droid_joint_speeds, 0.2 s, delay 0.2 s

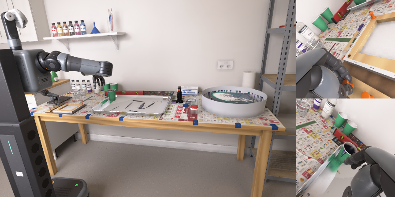R joints 24 75 -41 128 38 -63 63, 538 -240 223, 0 2 -100, 100 2 0, 96, tips 17 -13 122, 29 104 124, 6 107 125, -18 107 121. L joints 11 46 -33 98 47 -41 -5, 567 231 42, 7 -3 -100, -82 57 -7, 3, tips 18 -38 121, 25 -60 125, 6 -56 124, -13 -40 61. Torso joints 716. Base. Camera -928 -974 603, 93 19 -31, 18 -98 -6

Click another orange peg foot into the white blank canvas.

[0.00, 0.00, 0.00, 0.00, 0.00, 0.00, 0.00, 0.00, 0.000, 0.000, 0.000, 0.000, 0.000, 0.000, 0.000, 0.000, 0.000, 0.000, 0.000, 0.000, -0.02, 0.06, 0.05, 0.17, -0.03, -0.11, 0.10, 1.00, 0.000, 0.000, 0.000, 0.000, 0.000, 0.000, 0.000, 0.000, 0.000, 0.000, 0.000, 0.000, 0.000, 0.000, 0.000, 0.00]
